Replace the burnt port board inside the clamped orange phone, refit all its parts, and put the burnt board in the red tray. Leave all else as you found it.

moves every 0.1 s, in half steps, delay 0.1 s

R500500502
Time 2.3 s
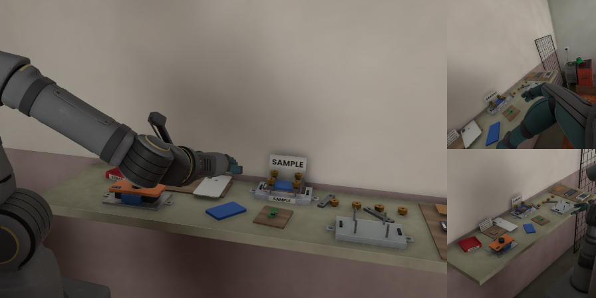C517 R494567446492541591600504508081t513490603i518589604m503590605e402516404

B505502502
B517508508
B531515516
B541519520
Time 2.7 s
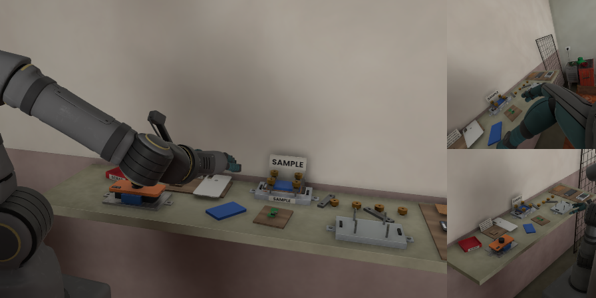C517 R492567457489541591599504510081t513490603i518589604m503590605e401516410

B540519520
B530514514
B514507507
hold
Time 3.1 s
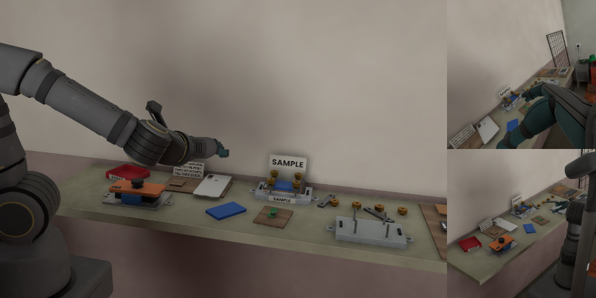C517 R488567472486541590599504514081t513490603i518589604m503590605e398516424

hold
hold
hold
hold
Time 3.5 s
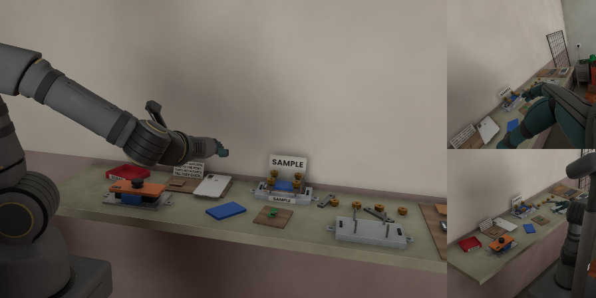C517 R488567471486541590599504514081t513490603i518589604m503590605e398516423

R502500502
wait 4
R496506509497498503500
R487518525490494510500
R473534547477490519500
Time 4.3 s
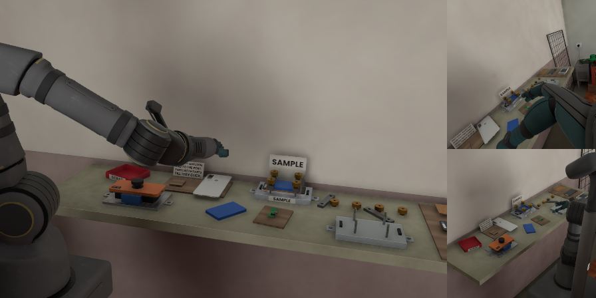C517 R488568472484542589599506515081t513490603i518589604m503590605e398516423

R459552568465486526500
R446564581452484526500
R437568589443486522500
R436564593440490509500e493502506
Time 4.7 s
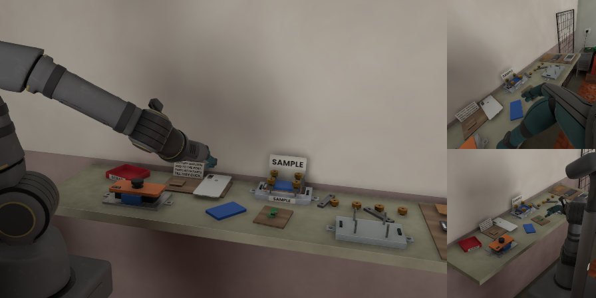C517 R479578483470558575595524519081t513490603i518589604m503590605e398516424

R435550600443494492500e490502502
R435530608454494475500e490502500
R431508619470490463500e488504501
R420488625487484460500e488504501
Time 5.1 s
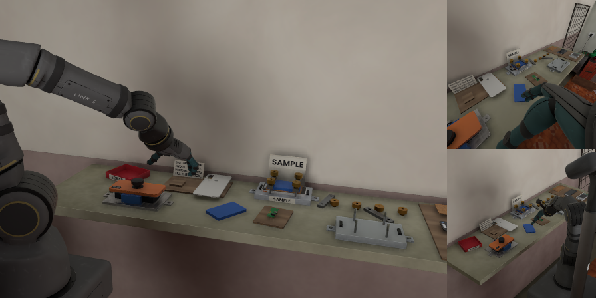C517 R468586500474580554596521516081t513490603i518589604m503590605e396517425

R410476625500480461500e487506499
R404470616509476467500e487504497
R408474597515476474500e491504496
R425480571515480483500e495502497
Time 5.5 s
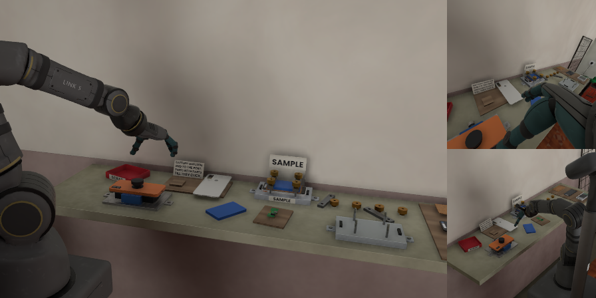C517 R451581521485583553595498530081t513490603i518589604m503590605e394518424

R453488541e497500497
R479494519e500500498
Re502500500
hold
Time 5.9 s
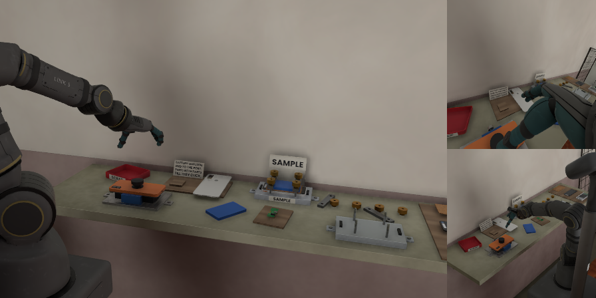C517 R447580524485582555594495533081t513490603i518589604m503590605e393518424

hold
hold
R502500500500498500500
hold
hold
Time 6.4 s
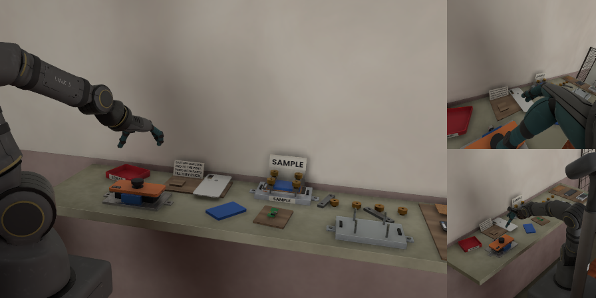C517 R447580524485582555594495534081t513490603i518589604m503590605e394518424

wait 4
R502500502
hold
hold
R502500502
hold
hold
R498492509t500505501i500495501m500494500
R491488514t500511501i500489501m500489500
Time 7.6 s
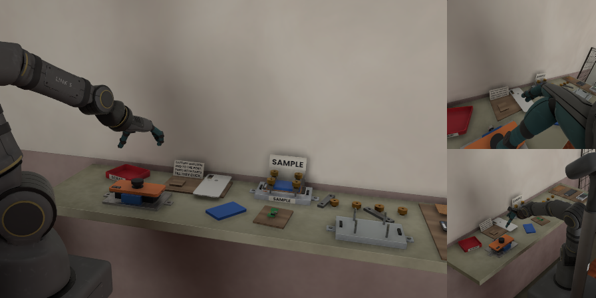C517 R447580525485582555594495534081t513491604i518588605m503588605e394517424

R486494521t500511501i500488501m500488500
R486512521500502502500t500512500i500489500m500488500
R490542519t500501500i500500499m500499500
R493568514t500507500i500496500m500498500
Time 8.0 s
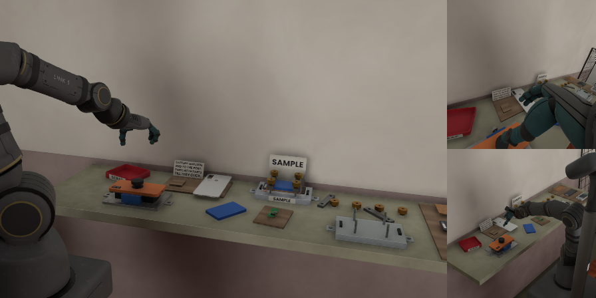C517 R445581528485582555594495533059t513503605i518575605m503575605e393518427

R496590509t500504500i500497500m500496500
R497598505500502500500i500494500m500495500
R499584504t500499500i500500499m500499500
R500564502t500506500i500496500m500498500
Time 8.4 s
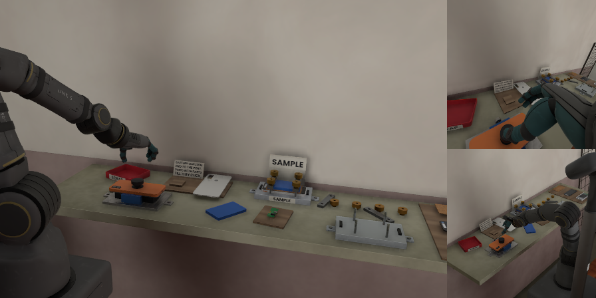C517 R444597529485582556595495532053t513507605i518571605m504572605e392519436

R500538500t500501500i500499500m500498500
Rt500504500i500496501
Rt500499500i500501500
Ri500501500
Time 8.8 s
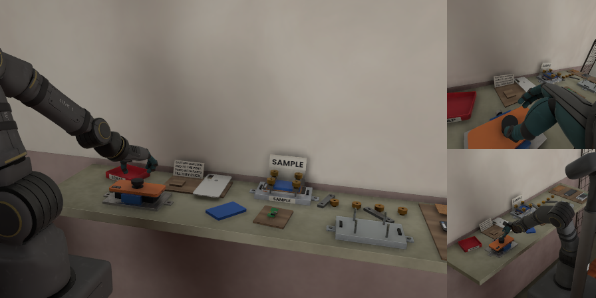C517 R444600529485582555595495532049t513509605i518570605m504570605e392520439

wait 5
R501514506t500502500i500498500m500499500
R500530510t500510499i500493499m500496499
R501546514t500503500i500498500m500499500
R499550515t500499500m500499500
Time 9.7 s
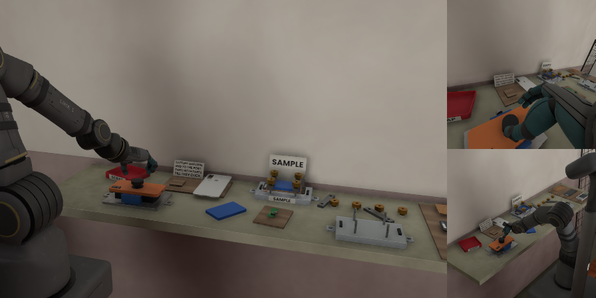C517 R444603530485582556595495532041t513514604i518566605m504568605e392521443

R501544512
R500534510
R501520506i500501500
hold
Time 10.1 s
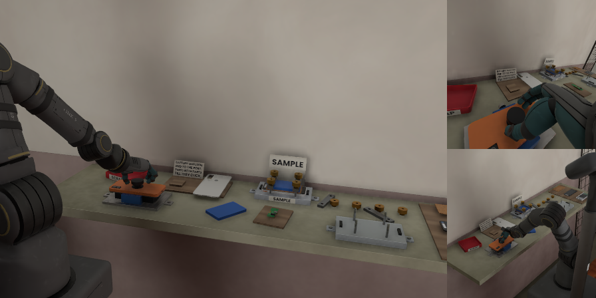C517 R444610532486582556595495532044t513511605i518568605m504568605e392523449

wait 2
Rt500503500i500497500m500497500
Rt500505500i500495500m500495500
Ri500495500
Rt500505500i500495500m500495500
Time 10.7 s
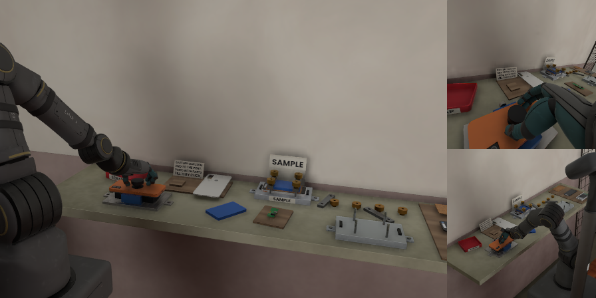C517 R444611532486582556595495532037t513514605i518564605m504565605e392523449

Rt500504500i500495500m500495500
Rt500499500i500495500m500495500
Ri500495500m500495500
Ri500499500m500495500
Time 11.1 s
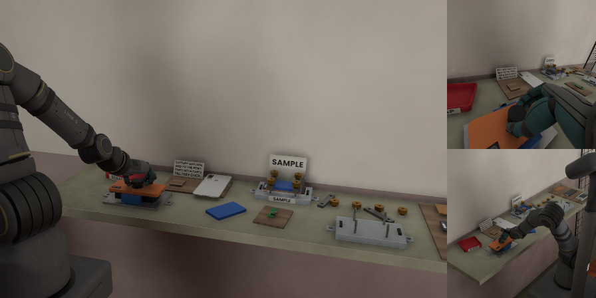C517 R444611532486582556595495532032t513514605i518559606m504559605e392523449

Ri500501500m500495500
Rm500495500
Rm500497500
Rt501513498i500491498m500496498
Rt502525493i499483495m500492496
Rt503533488i499479492m500489495
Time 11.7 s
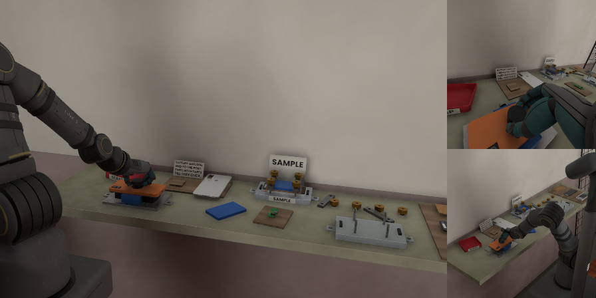C517 R443611532486582555595495532027t513518604i518558605m504556605e392523449

Rt502528491i499481494m500490497
Rt501521495i500485496m500493498
Rt501521494
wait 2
R500496500
R500492502
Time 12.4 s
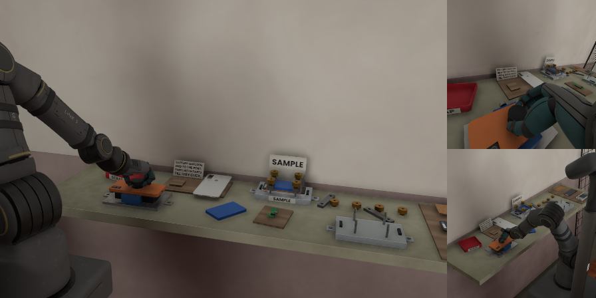C517 R443611532485582555595495532027t513518604i518558605m504556605e392523449

R500486502
R502480502t502524493i499483494m500492497
R502476500t502527491i499481493m500491497
R500474500500498500500t502521494i499485495m500494498
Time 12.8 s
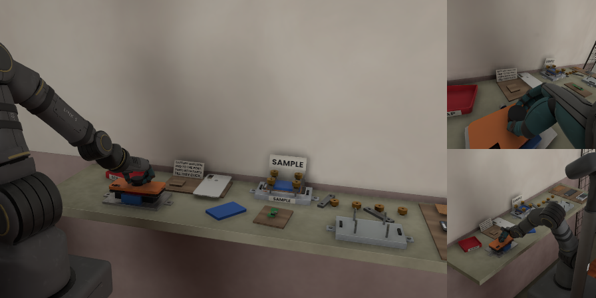C517 R443608532485582555595495532026t512518604i519557605m503556605e392522447

R492470502500496500500
R480468502500494500500
R458472507500490500500
R436478507498488500500
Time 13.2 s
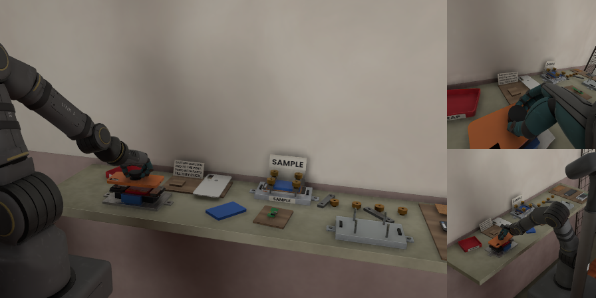C517 R439603533483582555593495536026t512518604i519557605m503556605e392521442

R410488511498482500500
R390494513498480500500
R375500516500476500500
R373500517500476500500
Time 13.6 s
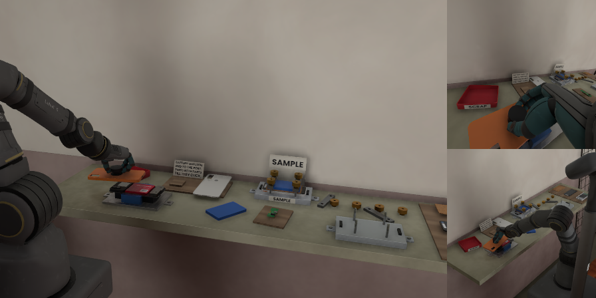C517 R421602535477582552589495546026t512518604i519557605m503556605e386522437

R382502515500478500500
R402502512500482500500
R424508510500486500500
R440516509500488502500
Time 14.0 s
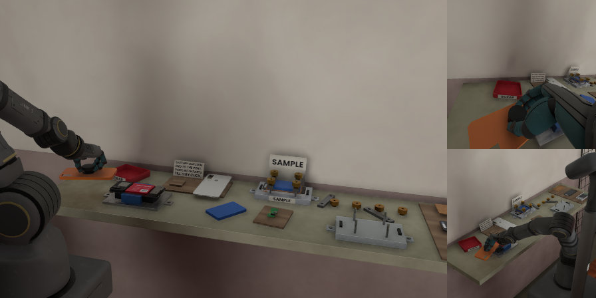C517 R404602537472582549583495555026t512518604i519557605m503556605e380524434

R454526506500488502500
R464536506500488502500
R474546503500488502500
R480556504500488502500
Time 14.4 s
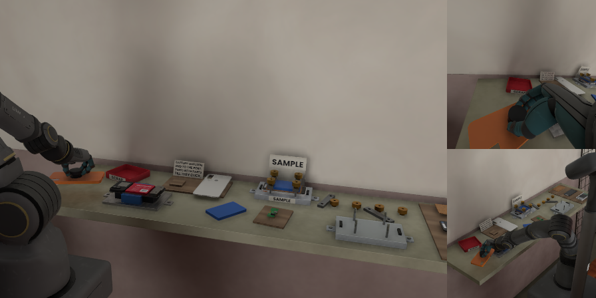C517 R398609537469582548580495560026t512518604i519557605m503556605e378526436

R490560502500490502500
R496556501
R500544500500496500500
R502530500
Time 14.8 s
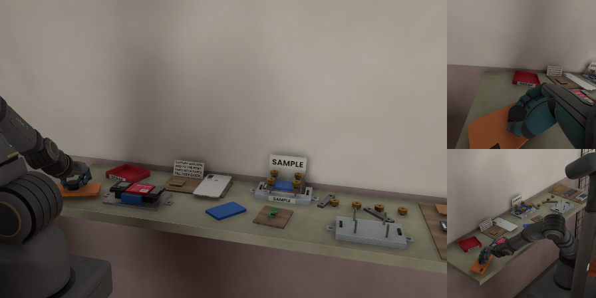C517 R396618538467582547577495563026t512518604i519557605m503556605e378528443

hold
R502506500
Rt503523493i498484495
Rt503526492i498482494m501493498
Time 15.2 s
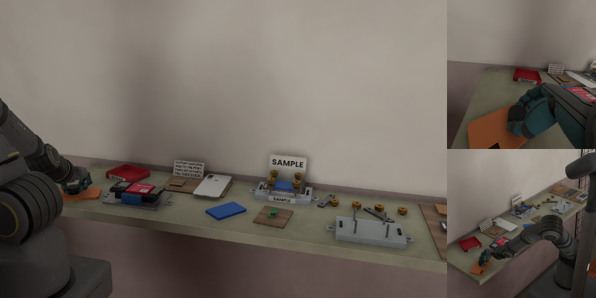C517 R397619537467582547577495564026t513517604i518557605m503555605e378528444

Rt503529490i499480493m501492498
Rt503531488i499479492
R500500500500502500500t501516496i499489497m500496499
R498498498500504500500t500499500i499500500m499500500
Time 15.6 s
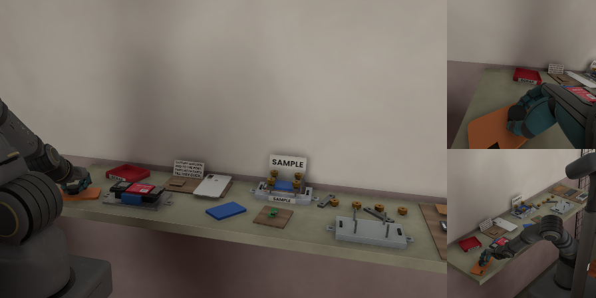C517 R396619537467582547577495563027t514517604i517558605m504555605e378528444

R497498497500506500500t500499500i501501500m500501500
R495498495500506500500t500498500i500501500m500502500
R495498495500508500500t500499500i500502500m500502500
R497498497t500498500i500502500m500503500
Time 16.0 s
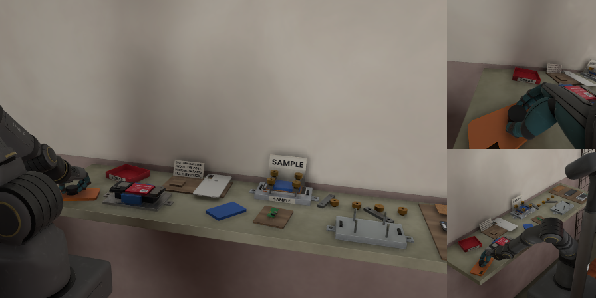C517 R395618537468582548579495561031t513515604i517560605m504557605e375530442

R498498498500506500500t500493500i500509500m500512500
R500498498i500509500m500516500
R502490500500504500500m500515500
R502476500498504500500t499498500i500503500m500510500
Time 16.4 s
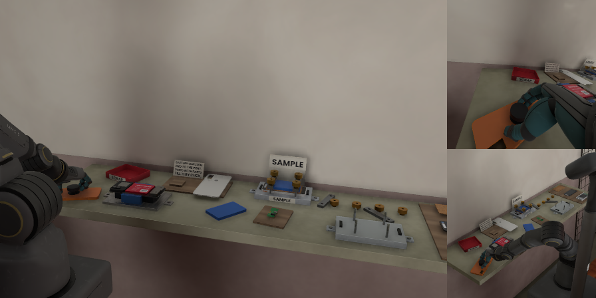C517 R395618536470582549581495559049t513509604i517569605m504572605e373531440

R504462499496506501500m500500501
R508452498494510499500m500496500
R518452498492514500500
R526458497492516500500
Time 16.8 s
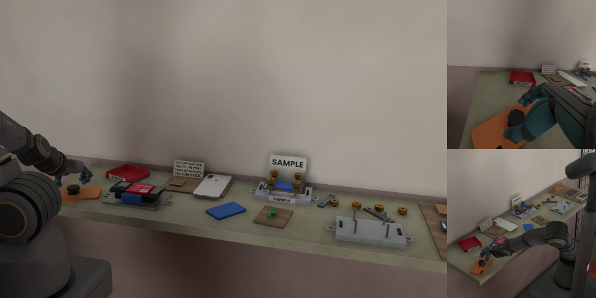C517 R396611536472583548584497555050t513508604i517570605m504571605e372530435

R536466494490516500500m500499500
R543476493490516500500
R555482490489518498500
R565490490487522499500
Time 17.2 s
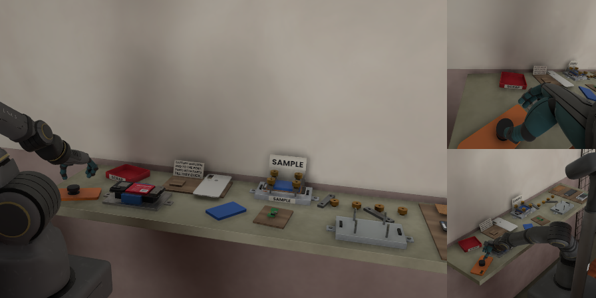C517 R402607535476586545588500547050t512508604i517570605m504571605e373529434

R567494490489522498500
R560498491489520498500
R543498493494514499500
hold
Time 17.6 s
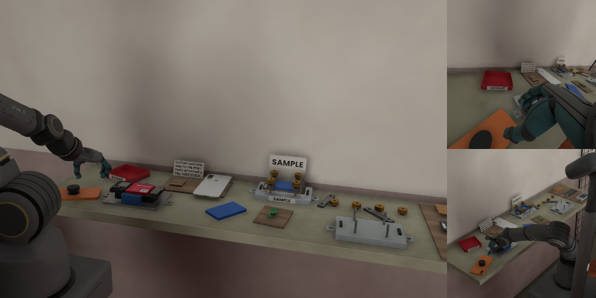C517 R412606533482589543593501536050t512508604i517570605m504570605e373530436

R512500498498504500500
hold
hold
hold
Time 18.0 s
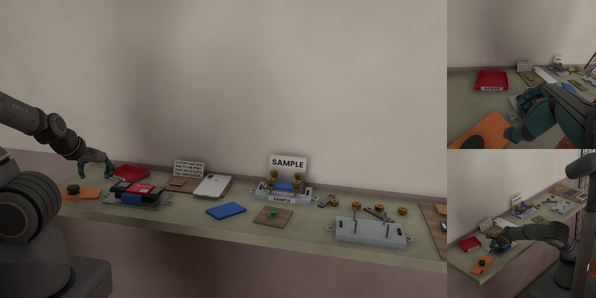C517 R414606533483589542594502535050t512508604i517570605m504570605e373530436

hold
Rt500498500i500503500m500496499
Rt500493501i498509501m500482491
Rt500486500i497515500m501472476
Rt500484499i496515498m501473465
Rm502486470
